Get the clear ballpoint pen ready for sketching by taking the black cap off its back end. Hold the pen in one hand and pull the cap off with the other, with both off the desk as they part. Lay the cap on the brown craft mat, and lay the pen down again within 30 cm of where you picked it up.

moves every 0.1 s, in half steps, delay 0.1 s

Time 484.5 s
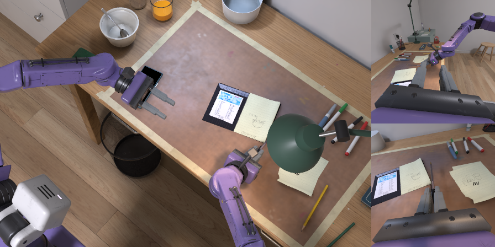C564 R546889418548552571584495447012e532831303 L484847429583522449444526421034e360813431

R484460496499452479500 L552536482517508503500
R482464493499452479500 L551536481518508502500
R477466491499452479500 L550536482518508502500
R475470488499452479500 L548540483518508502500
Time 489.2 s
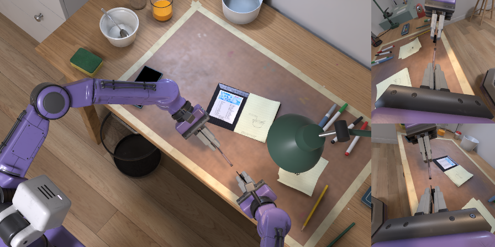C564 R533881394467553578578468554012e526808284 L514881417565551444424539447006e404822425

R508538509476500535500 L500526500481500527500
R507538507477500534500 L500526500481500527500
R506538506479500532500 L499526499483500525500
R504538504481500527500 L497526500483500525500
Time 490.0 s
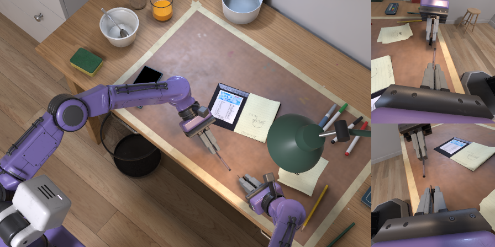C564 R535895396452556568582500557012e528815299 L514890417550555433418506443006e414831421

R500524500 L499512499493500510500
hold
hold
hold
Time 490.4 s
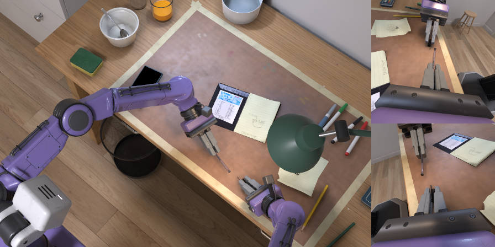C564 R535898396452555568582500557012e528816300 L514891416548555432418500443006e416834420

hold
R500500500500500500529
hold
hold
hold
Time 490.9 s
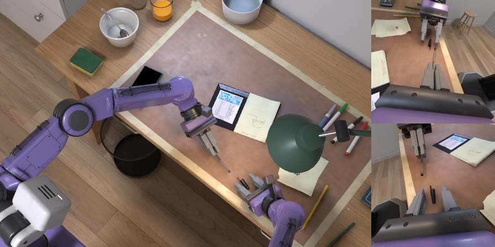C564 R535898396452555568582500557041e529817300 L514892416548555432418500443006e416834420

R500488497 L500506500
R503468494 L500518500
R510440487 L500526500
R519416473 L500530500
R529404458 L500526500
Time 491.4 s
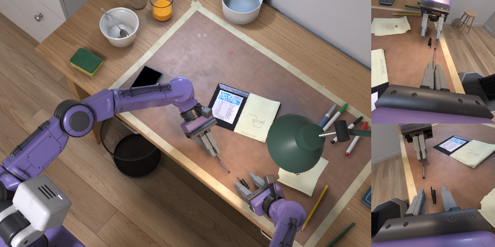C564 R536890394453555568582500557041e527812297 L514895417548555432418500443006e416836420

R539404442 L499522499
R543414438 L500514500
R540430441
R530452454
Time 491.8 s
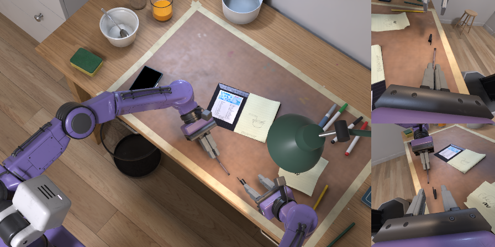C564 R541877386453555569582500557041e525806288 L514898416548555432418500443006e417838419

R517472472
hold
R503496497
hold
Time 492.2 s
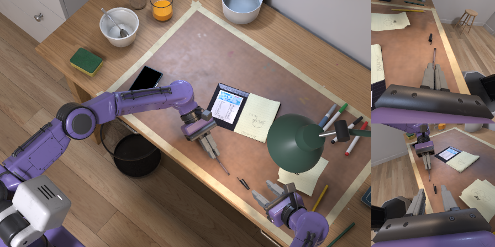C564 R544873382453555568582500557041e524805285 L514898417548555432418500443006e417838419

hold
L500500500500500500533
hold
hold
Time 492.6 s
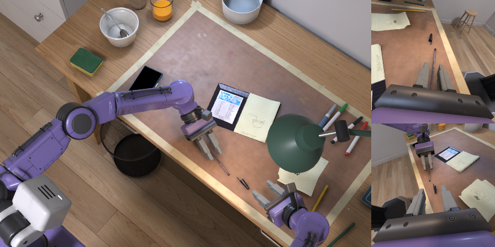C564 R545873382452555568582500557041e524805285 L514898417548555432418500443039e417838419

hold
L497488500
L496468504
L489440514
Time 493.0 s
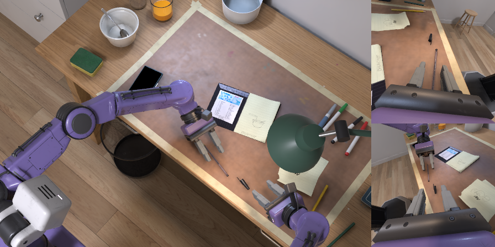C564 R545873382452555568582500557041e524805285 L513895417548555432418500443039e416837420

L481416527
L470404544
L460404556
L456414560
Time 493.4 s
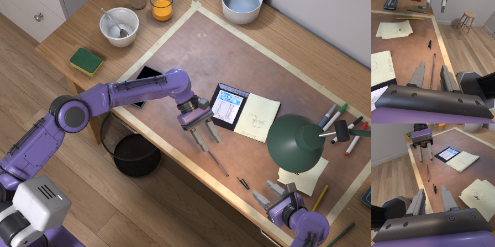C564 R544873382452555568582500557041e524805285 L510883422548555432418500443039e412829422

L457430559
L467450546
L480472528
hold
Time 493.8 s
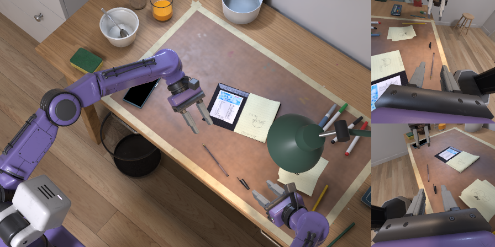C564 R544873382452555568582500557041e524805285 L504873431548555432418500443039e408826424

hold
hold
hold
hold
